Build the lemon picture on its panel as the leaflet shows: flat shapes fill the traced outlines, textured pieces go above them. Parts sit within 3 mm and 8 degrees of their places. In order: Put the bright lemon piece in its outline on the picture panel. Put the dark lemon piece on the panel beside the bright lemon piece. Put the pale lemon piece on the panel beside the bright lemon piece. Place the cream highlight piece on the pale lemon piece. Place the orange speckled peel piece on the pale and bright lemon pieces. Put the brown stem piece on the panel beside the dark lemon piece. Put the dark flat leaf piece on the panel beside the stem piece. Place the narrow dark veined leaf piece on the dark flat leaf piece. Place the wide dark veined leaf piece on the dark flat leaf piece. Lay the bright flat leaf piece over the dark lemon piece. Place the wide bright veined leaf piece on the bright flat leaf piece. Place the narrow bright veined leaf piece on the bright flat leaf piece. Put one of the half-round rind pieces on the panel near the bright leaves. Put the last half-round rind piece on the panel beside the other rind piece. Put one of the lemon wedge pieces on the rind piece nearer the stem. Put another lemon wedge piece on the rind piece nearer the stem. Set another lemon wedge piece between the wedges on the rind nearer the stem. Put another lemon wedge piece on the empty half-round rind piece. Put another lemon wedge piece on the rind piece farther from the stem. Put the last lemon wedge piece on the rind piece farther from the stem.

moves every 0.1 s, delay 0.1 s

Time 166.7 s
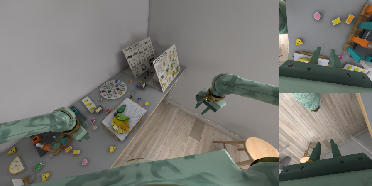C550 R589622318500600500452500588032e634549264 L420640284501600500412500548033e367557243 E492550

L454500461499468500500
L453500462499468501500
L453500464499467501500
L451500466499466500500
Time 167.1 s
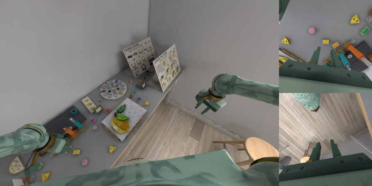C550 R589622318500600500452500588032e634549265 L403640269500600500400500508033e363549226 E492550

L449500468500466500500
L448501470500465501500
L447501474499464501500e505481471
L445501478499464500500e506489477
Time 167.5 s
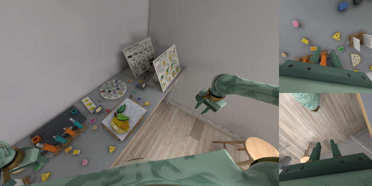C550 R589622318500600500452500588032e634549265 L378641255500600500413500451033e364536205 E492550

L443502482500465500500
L442503487500471501500
L442504493500480501500
L442509499500489500500
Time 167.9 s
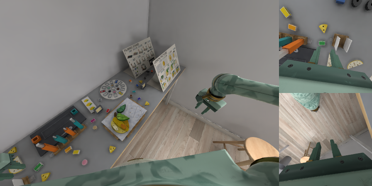C550 R589622318500600500452500588032e634549265 L353641249501600500441500419033e365534202 E492550

L443512505
L450516510
L459518512
L472516510
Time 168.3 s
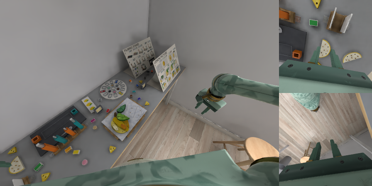C550 R589622318500600500452500588032e634549264 L332648252501600500444501417033e363542213 E492550

L484512507
L493509504
L498508501
L500506500
